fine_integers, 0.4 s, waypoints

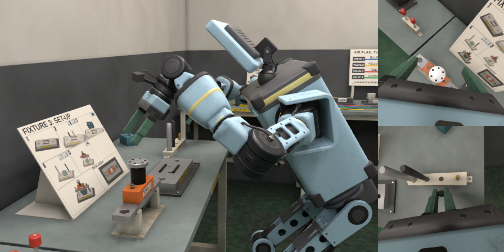R 437 -358 123, 53 11 -84, 2 -99 -12, 15. L 578 424 254, 59 20 -78, 33 -94 1, 110. Base. Camera 411 1386 490, 1 -98 -22, -100 -1 -1
43656,-35767,12274,-29033,241,-8333,1470,57765,42358,25443,-28341,-4844,-9892,11000,0,0,0

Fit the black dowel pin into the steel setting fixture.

41418,-35606,12655,-27866,-1758,-8084,741,57743,42340,25375,-28334,-4848,-9881,11000,4,16,-1
